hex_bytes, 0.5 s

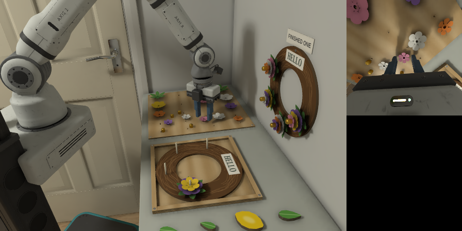R 74 474 819, 1 100 0, 76 -1 -65, 39. Base. Camera 499, -4 50 87, 100 8 0

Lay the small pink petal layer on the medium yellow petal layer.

7FE7FC84E800800800B4D800800800
